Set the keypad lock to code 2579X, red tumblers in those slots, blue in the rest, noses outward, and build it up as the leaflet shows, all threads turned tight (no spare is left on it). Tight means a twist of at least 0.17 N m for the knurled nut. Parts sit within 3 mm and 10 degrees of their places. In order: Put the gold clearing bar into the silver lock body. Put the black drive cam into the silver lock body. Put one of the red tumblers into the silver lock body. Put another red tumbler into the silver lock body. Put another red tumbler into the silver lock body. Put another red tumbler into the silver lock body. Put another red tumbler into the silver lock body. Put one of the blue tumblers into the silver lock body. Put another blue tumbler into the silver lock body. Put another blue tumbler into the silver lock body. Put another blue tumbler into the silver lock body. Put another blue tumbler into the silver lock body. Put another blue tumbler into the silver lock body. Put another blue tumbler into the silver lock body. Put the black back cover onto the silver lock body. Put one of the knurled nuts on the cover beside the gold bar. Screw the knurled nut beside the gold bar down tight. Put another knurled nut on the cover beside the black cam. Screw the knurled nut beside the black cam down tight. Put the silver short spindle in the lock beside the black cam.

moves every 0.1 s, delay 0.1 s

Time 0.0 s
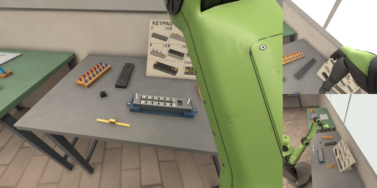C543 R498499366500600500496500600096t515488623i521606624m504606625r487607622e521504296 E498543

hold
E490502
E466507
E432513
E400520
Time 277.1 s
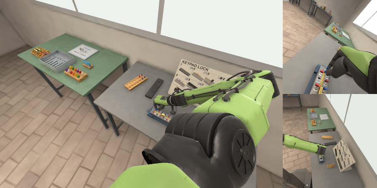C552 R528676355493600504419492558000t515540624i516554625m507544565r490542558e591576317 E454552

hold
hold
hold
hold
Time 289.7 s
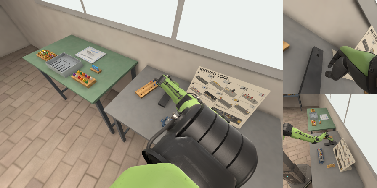C552 R562687399515599493579492561004t515533624i516561626m506544574r490540566e557615317 E454552

B564500504
B558500504
B550500504
B541500504
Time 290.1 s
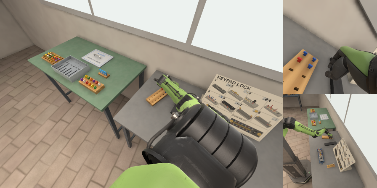C552 R562687399516599493579492561004t515533624i516561626m506544574r490540566e557615317 E454552

B530500503
B518500502
hold
hold
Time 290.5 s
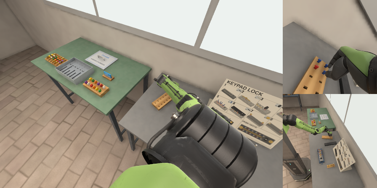C552 R563687399516599493579492561004t515533624i516561626m506544574r490540566e555615318 E454552

hold
hold
hold
hold
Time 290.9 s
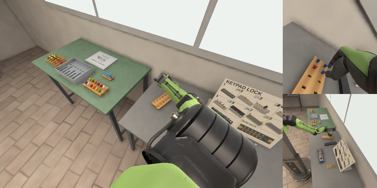C552 R562687399515599493579492561004t515533624i516561626m506544574r490540566e554615320 E454552

hold
hold
hold
hold
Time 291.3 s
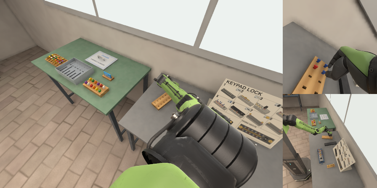C552 R562687399515599493579492561004t515533624i516561626m506544574r490540566e554615320 E454552

R500500499
R502501498
hold
hold
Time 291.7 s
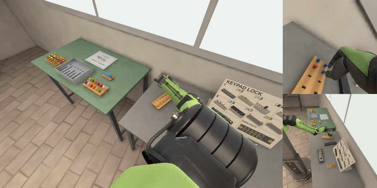C552 R563688399516598493579492561004t515533624i516561626m506544574r490540566e555615319 E454552

hold
hold
R499502500
R500508500e499508501
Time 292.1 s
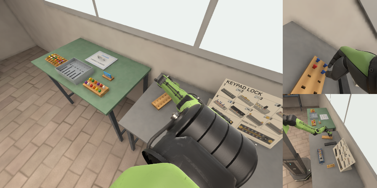C552 R563688399516599493579492561004t515533624i516561626m506544574r490540566e555615319 E454552

R500515500e500516501
R500518500e500519501
R499513501e499513501
hold
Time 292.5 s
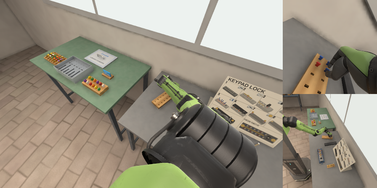C552 R563688399516599493579492561004t515533624i516561626m506544574r490540566e554615319 E454552

hold
hold
hold
hold
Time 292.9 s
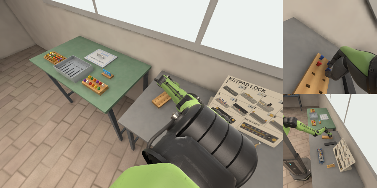C552 R562687399516599493579492561004t515533624i516561626m506544574r490540566e554615320 E454552

Rt500504500i500494500
hold
Rt500504500i501493499
Rt500504500i501494499
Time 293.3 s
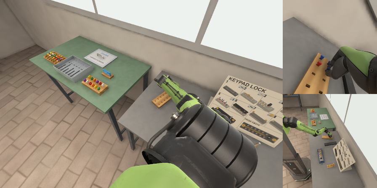C552 R562688399516599493579492561000t515536624i516556626m506544574r490540566e554615319 E454552

hold
Rt500502499i500497499
Rt501506497i501493497m500500497r500500498
Rr500500497
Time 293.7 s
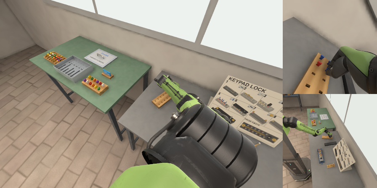C552 R562688399516599493579492561000t515537624i516553626m506544574r490540566e554615319 E454552

Rt501507498m500500497
Rm500500497r500500497
Rm500500497r500500497
Rm500500497
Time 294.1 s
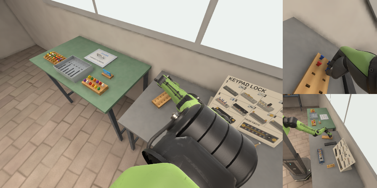C552 R562688399516599493579492561000t515538624i516553625m506544569r490540562e554615319 E454552

Rm500500497r500501497
R500498500
R500492500m500501497e500492500
R500484500r500501499e499484500
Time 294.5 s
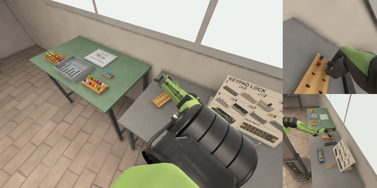C552 R563687399516598493579492561000t515538624i516553625m506544566r490541558e554616319 E454552

R500478499e500478500
R500478499e500478500
R500482499e499482500
Re499491500
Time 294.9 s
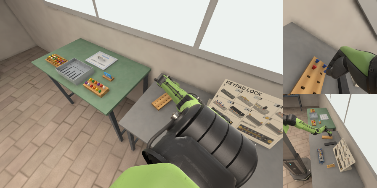C552 R563687399516599493579492561000t515538624i516553625m506545564r490542558e555616319 E454552

hold
hold
hold
hold
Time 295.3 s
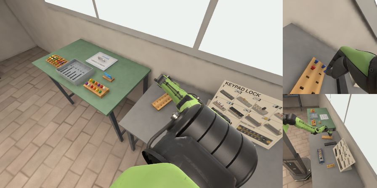C552 R563688399516599493579492561000t515538624i516553625m506545564r490542558e554615319 E454552

R503497502500496499500
R507495505501492498500
R510494507502487497500
R511492508503484496500
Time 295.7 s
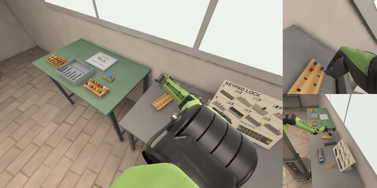C552 R565686400518598495574489566000t515538624i516553625m506545564r490542558e556615319 E454552

R509491508503482496500
R507491508503482496500
R504491507502482496500
R502491505501482495500
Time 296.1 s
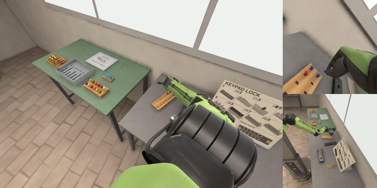C552 R568683404524597504557483581000t515538624i516553625m506545564r490542558e565613316 E454552

R500492503501482495500
R499492503501482496500
R496493501501482496500
R494493500500482496500
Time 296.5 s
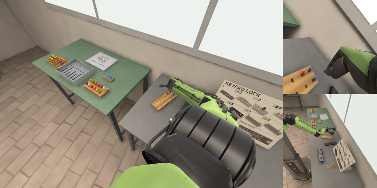C552 R568679406529595514529478593000t515538624i516553625m506545564r490542558e573609313 E454552

R492494498500482496500
R491494497500482496500
R490495495499482496500
R489496494499482496500
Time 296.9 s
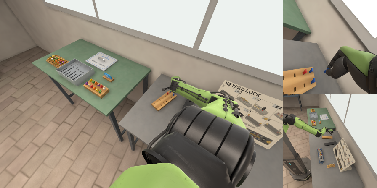C552 R565676405530593522502477597000t515538624i516553625m506545564r490542558e580605312 E454552

R487497492499482496500
R486497490499482496500
R486498488498482496500
R485499487498482497500
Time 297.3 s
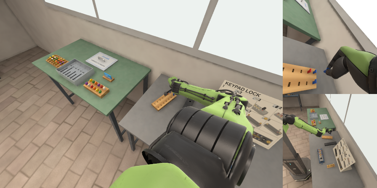C552 R560675403530591527478479595000t515538624i516553625m506545564r490542558e585600311 E454552

R484500485498482497500
R484500483498482497500
R483501480497482497500
R483501479497482498500
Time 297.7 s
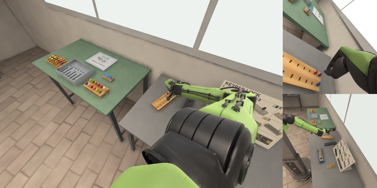C552 R553675396526591533450484585000t515538624i516553625m506545564r490542558e589594310 E454552

R483501477497482498500
R483501476496482498500
R483502474496482499500
R483502472496482499500
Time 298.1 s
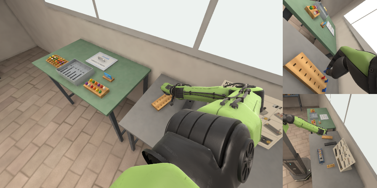C552 R546676388521591535431489572000t515538624i516553625m506545564r490542558e592589310 E454552

R483502470496482499500
R484501468495482500500
R485502466495482501500
R485501465495482501500
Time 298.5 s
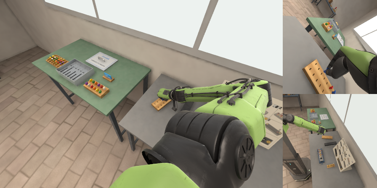C552 R538677374512594533413494549000t515538624i516553625m506545564r490542558e594583312 E454552

R485501463494482501500
R486501461494482501500
R487500460494482501500
R488499459493483502500
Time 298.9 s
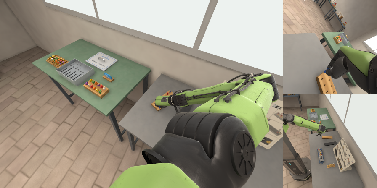C552 R532678357503596528403495525000t515538624i516553625m506545564r490542558e594578313 E454552

R488497457493483503500
R490497456493484503500
R493496463494487503500
R495497473495490502500
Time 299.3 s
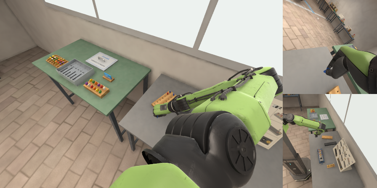C552 R527677339494598518400493502000t515538624i516553625m506545564r490542558e594574315 E454552

R497498486
hold
R500499500499500500500
hold
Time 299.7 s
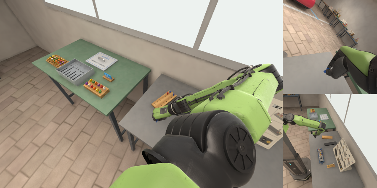C552 R526676334491599514400492495000t515538624i516553625m506545564r490542558e594572316 E454552

hold
hold
B500500494
B499500483
B498500469
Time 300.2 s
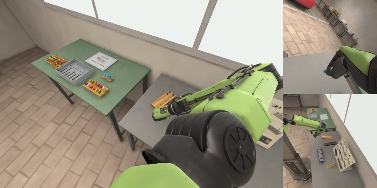C552 R526676334491599513400492495000t515538624i516553625m506545564r490542558e593571317 E454552

R502500499 B498500456
B498500446
B497500437
B496500430
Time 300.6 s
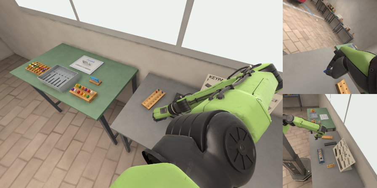C552 R526676334491599514400492495000t515538624i516553625m506545564r490542558e591571318 E454552

B496500424
B496500421
B496500420
R500500500 B496500421
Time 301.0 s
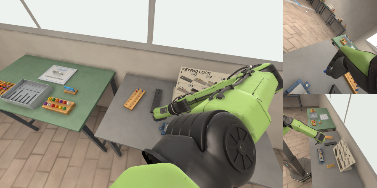C552 R526676334491599513400492495000t515538624i516553625m506545564r490542558e591571319 E454552

B496500424
B497500430
B497500437
B497500446
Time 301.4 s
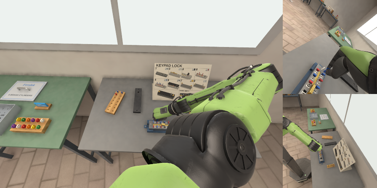C552 R526676334491599514400492495000t515538624i516553625m506545564r490542558e591572318 E454552

B497500457
B498500469
R499499500 B499500481
R498499500
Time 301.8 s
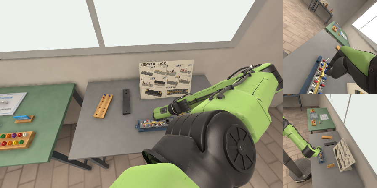C552 R526676334491599514400492495000t515538624i516553625m506545564r490542558e593572317 E454552

hold
hold
hold
hold
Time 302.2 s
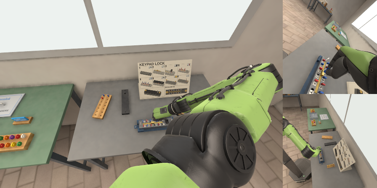C552 R526676334491599514400492495000t515538624i516553625m506545564r490542558e594571316 E454552

R497498500501501499500
R494497501502501498500
R494498501
hold
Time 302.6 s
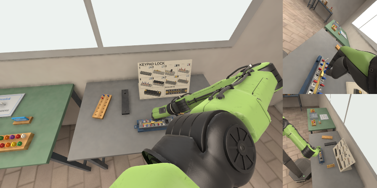C552 R525676334493599515400494496000t515538624i516553625m506545564r490542558e593571317 E454552

hold
hold
R500502499
R500508499e501509499
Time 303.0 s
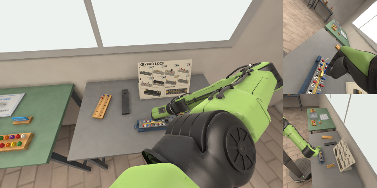C552 R524675334493599515400494496000t515538624i516553625m506545564r490542558e593571317 E454552

R500517500e501517498
R500524500e501523498
R499526500e501525498
R499523500e500523500
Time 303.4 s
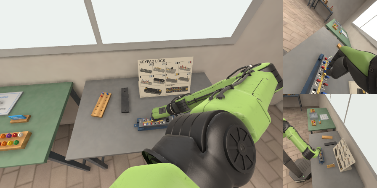C552 R525676334493599516400494496000t515538624i516553625m506545564r490542558e594570317 E454552

R499516500e499516501
R499507500e499507501
hold
hold
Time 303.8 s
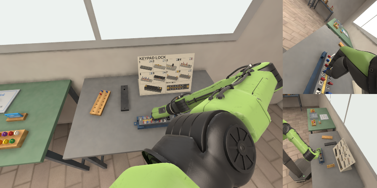C552 R524676334493599515400494496000t515538624i516553625m506545564r490542558e593571317 E454552

hold
hold
R500501500501501500500
R500501500501501501500
hold
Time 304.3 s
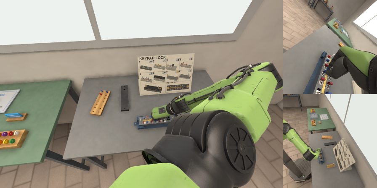C552 R524676334493598516400494496000t515538624i516553625m506545564r490542558e594572316 E454552

hold
hold
R500501500
R500503500
R500504500
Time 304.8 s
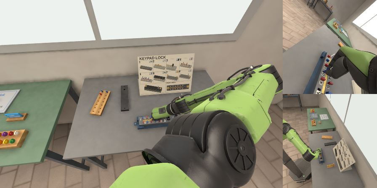C552 R524676334492598516400493497000t515538624i516553625m506545564r490542558e594572316 E454552

R499503500
hold
hold
hold
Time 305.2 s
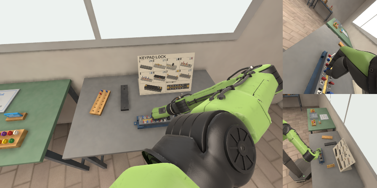C552 R524676334492598516400493497000t515538624i516553625m506545564r490542558e594572316 E454552

R500502499
R500507499e501508498
R500511500e501511498
R500509500e500509499
